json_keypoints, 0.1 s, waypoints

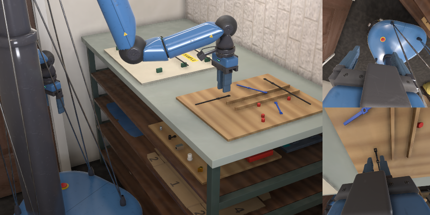R 365 -511 831, 0 0 -100, -43 -90 0, 22. L 151 216 629, 0 0 -100, 0 -100 0, 94. Base. Camera -894 -1244 1508, 69 56 -46, 62 -79 -4
{"right": {"points": [364.1, -511.5, 950.6, 373.8, -492.0, 830.7, 355.7, -530.4, 830.5]}, "left": {"points": [150.6, 215.6, 748.5, 150.5, 158.6, 628.5, 150.5, 272.6, 628.5]}, "base": [0.0, 0.0, 0.000]}

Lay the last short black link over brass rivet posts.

{"right": {"points": [364.2, -511.7, 946.3, 372.6, -492.7, 826.2, 354.8, -531.2, 826.4]}, "left": {"points": [150.5, 215.8, 748.5, 150.5, 158.8, 628.5, 150.5, 272.8, 628.5]}, "base": [0.1, 0.0, 0.000]}
